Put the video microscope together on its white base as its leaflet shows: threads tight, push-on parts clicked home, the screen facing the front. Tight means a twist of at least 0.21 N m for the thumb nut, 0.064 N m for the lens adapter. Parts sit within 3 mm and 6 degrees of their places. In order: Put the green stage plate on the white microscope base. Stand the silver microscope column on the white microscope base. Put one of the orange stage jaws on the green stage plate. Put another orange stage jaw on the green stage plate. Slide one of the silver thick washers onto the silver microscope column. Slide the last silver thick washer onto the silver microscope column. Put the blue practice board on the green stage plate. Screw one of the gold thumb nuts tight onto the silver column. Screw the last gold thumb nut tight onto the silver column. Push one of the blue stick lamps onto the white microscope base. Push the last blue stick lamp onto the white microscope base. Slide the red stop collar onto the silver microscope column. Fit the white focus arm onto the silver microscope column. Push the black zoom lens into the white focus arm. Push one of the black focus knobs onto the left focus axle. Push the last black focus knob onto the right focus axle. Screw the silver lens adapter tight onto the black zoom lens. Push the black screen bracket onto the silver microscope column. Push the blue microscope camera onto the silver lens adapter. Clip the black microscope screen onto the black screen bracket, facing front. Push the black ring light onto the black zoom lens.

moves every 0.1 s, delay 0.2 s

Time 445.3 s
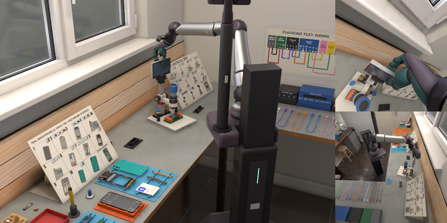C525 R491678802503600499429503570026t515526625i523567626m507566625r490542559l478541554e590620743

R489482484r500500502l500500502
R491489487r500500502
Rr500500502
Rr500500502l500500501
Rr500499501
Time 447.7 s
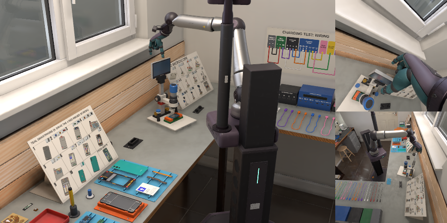C525 R485667792500600496432503573055t515499625i515594626m506543574r490540565l479539559e586616738

R476526446494513510500
R475527446494513511500e487488477
R475528446494513511500e483489477
R475531449494512511500e479492479
R474535452495512510500e475496483
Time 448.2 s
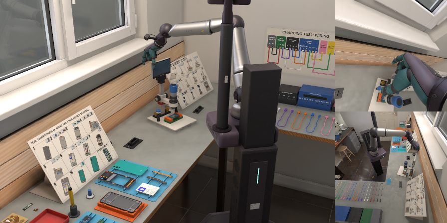C525 R473678770485598488446502584058t515497624i515597625m506543575r490540566l478539560e582611729

R473538456495511510500e470501486
R472542460496511509500e465505489
R471546464497510509500
R471548466497509509500
R471549467497509509500
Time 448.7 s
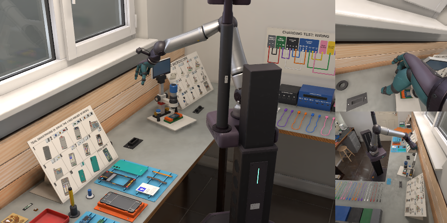C525 R461694751469594485460501592058t515497624i515597625m506543575r490540566l478539560e569611723

R471549468498509509500
R471550468498509509500
R470550468498509509500
R470549468498510509500
R470549468499510509500
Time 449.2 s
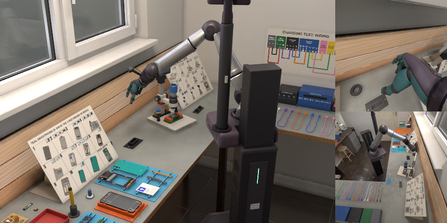C525 R447716737456589487472501596058t515497624i515597625m506543575r490540566l478539560e550620719

R471549468499509509500
R471550468499509509500
R471550468499509509500
R471550469500509509500
R472548470500509508500
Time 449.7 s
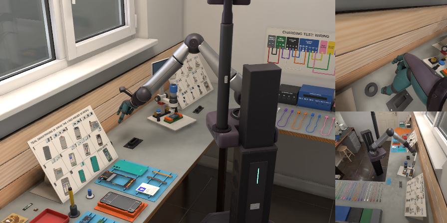C525 R434737724444582491485500599058t515497624i515597625m506543575r490540566l478539560e529636714

R476543473500508507500
R482536479500506506500
R489526487
R495517493500502503500
hold
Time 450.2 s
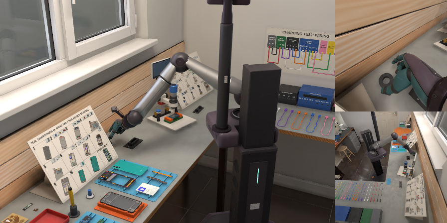C525 R423756713435576498497500600058t515497624i515597625m506543575r490540566l478539560e516655706

R500503499
R501500500500500500500
hold
hold
hold
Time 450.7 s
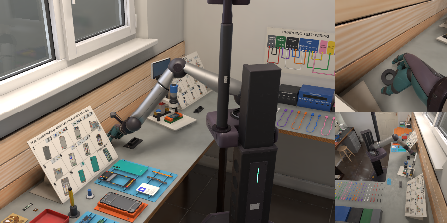C525 R422759712434575499498500600058t515497624i515597625m506543575r490540566l478539560e515658705

hold
hold
R500499500
hold
hold
R501499500
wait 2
R502507500t500511500i500490500
R502514500t500513500i500487500
R502518500t500513500i500488500
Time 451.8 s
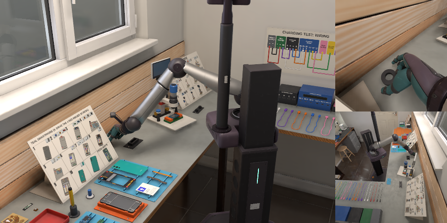C525 R421759713434575499498500600054t515500624i515594625m506543575r490540566l478539560e515658705

R501516499t500512500i500488500
R501511499t500502500i500497500
Rt501507500i501492500m500500498r500500498l501500498
Rt500514498i501485498m500500497r500500497
Rt501519497i502481497m500500497r500500497l501500497
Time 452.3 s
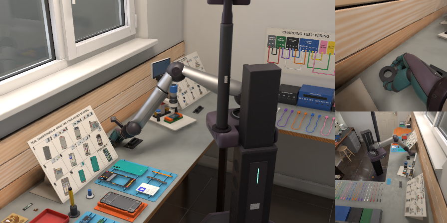C525 R422765713434575499498500600034t515513624i515580625m506543574r490540566l479539560e514663705

Rm500500497r500500497
Rt501521496i502479496m500500497r500500497l501500497
Rm500500497r500500497
Rm500500497r500500497l500500498
Rm500500497r500500497l500500498
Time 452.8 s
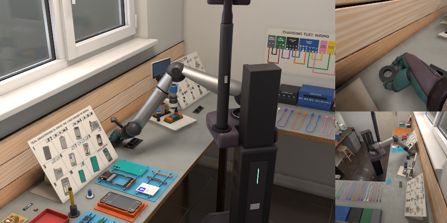C525 R422766713434575499498500600031t516515624i516579625m506544568r490540561l479539555e514663705

hold
R502496501m500500497r500501498l500501498
R505490502
R516485508
R532482517m500501498r499501499l500501499
R548484525e518464514
R558486529
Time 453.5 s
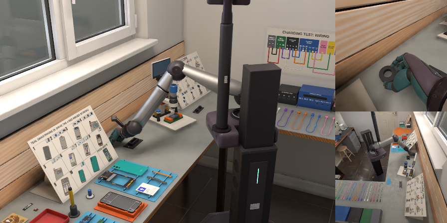C525 R424763714434575499498500600031t515515624i515579625m506544564r490540557l479540552e516657707

R563488531500501500500r500502499l500501499
R564490532
R564491532
R564492532
R565493532
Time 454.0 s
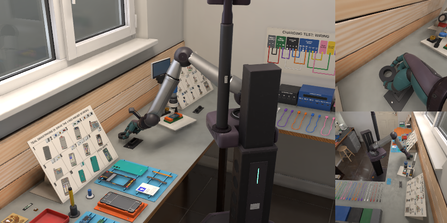C525 R449757727434575499498500600032t515515624i515579625m506545562r490543556l478542551e526642715

R565494532500501500500
R565494532
R564494531
R564495531
R564495532
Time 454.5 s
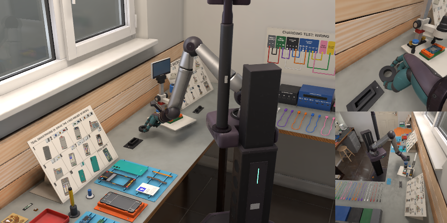C525 R476755741434575500499500600032t515515624i515579625m506545562r490543556l478542551e538634726

R564495533500501500500
R564495533
R563495535
R561493537
R551490543500501500500e541488516
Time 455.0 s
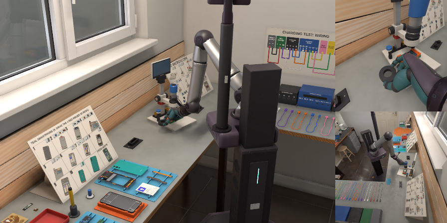C525 R503753756434575500500500600032t515515624i515579625m506545562r490543556l478542551e553630738

R535486550
R514485552
R494489547
R483494536
R482497524
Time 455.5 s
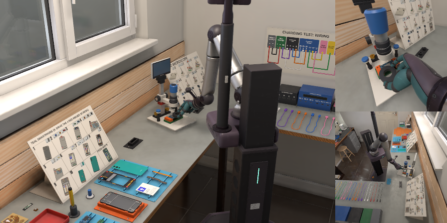C525 R518749775434575501501500600032t515515624i515579625m506545562r490543556l478542551e568625743

R488498514
hold
hold
R500499500
hold
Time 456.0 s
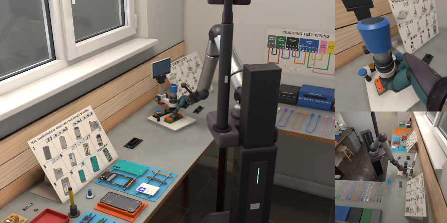C525 R512748784434575501501500600032t515515624i515579625m506545562r490543556l478542551e567626743

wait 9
R501498500501500500500
R501497500
R501496500
R501495499
R501494499
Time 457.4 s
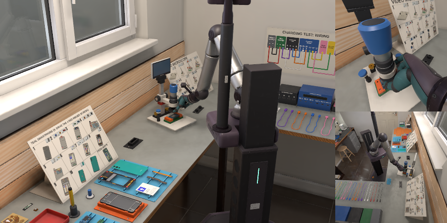C525 R512747784434575501501499600032t515515624i515579625m506545562r490543556l478542551e567626743

R501493499
R501493499
R501493499
R502493499
R502493499
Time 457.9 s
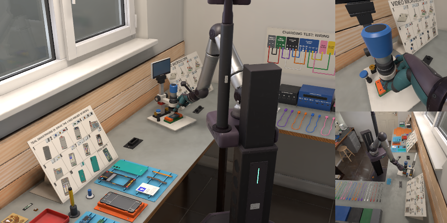C525 R512745784434575501501499600032t515515624i515579625m506545562r490543556l478542551e568624741

R501493499
R501493500
R501493500
R501494500
hold
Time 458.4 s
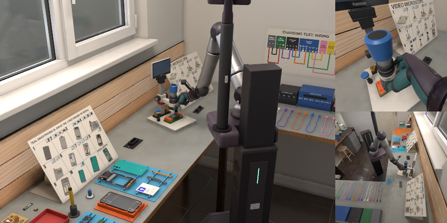C525 R512742784434575501501499600032t515515624i515579625m506545562r490543556l478542551e569622739

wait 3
Rt502512499i501488499
R502498500t500501500i500499500
R503498500t500498500i500502500
R504498499t500497500i500504500
R509499499t501492500i501509500m500499502r500499502l500499501
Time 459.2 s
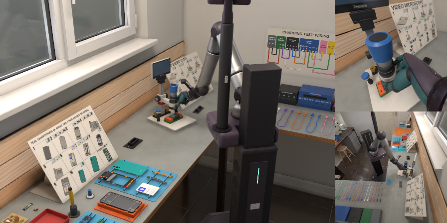C525 R512742784434575501501499600035t514513624i515580625m506545562r490543556l478542551e569622739

R516499498t501485500i500513500m500499506r500499504l500498504
R531500498t501489500m500499508l501497504
R545498497t501495500m500499507r500499506l501499505
R553489493i500501500m500500505
R553480488m500501503r500499505l500500503
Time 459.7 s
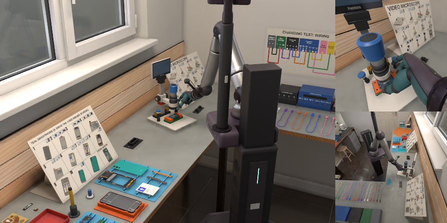C525 R521741784434575501501499600054t515499625i515594625m506543571r490541561l478539555e575620740

R547476485m500501502r500500502
R540477485r500500502l500500502
R530483489
R520488492l501500501
R511493496
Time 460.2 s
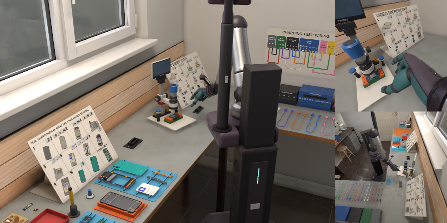C525 R540733779434575502501499600055t515499625i515594626m506544574r490541566l478539559e589612732

hold
hold
hold
hold
hold
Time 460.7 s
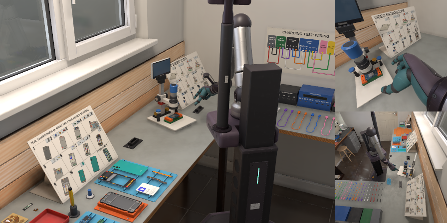C525 R542731779434575501501499600055t515499625i515594626m506544574r490541566l479539559e591611730

hold
hold
hold
hold
hold
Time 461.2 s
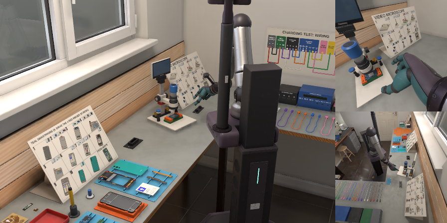C525 R542731779434575501501499600055t515499625i515594626m506544574r490541566l479539559e591611730

done
